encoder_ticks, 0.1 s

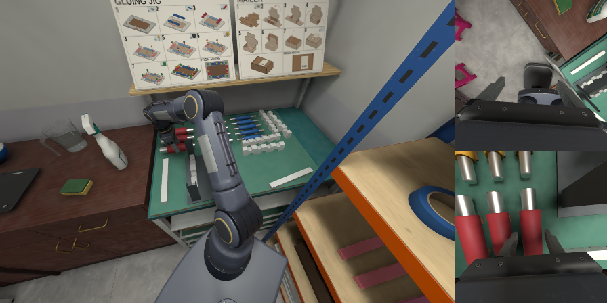R joints 18 41 7 70 -34 73 136, 533 -393 48, -12 -13 -98, -70 71 0, 56. L joints -27 25 0 49 -19 114 20, 458 146 392, 0 0 -100, 0 -100 0, 110. Torso joints 477. Base. Head -58 49. Camera 15 -67 638, 35 -56 -75, -85 -53 0
2250,2516,2128,2848,1656,2882,3593,56,1738,2335,2044,2602,1827,3347,2277,110,477,0,0,2048,1389,2604

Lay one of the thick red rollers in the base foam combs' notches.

2258,2528,2132,2856,1649,2863,3600,56,1738,2334,2044,2604,1827,3346,2277,110,478,0,0,2048,1391,2603
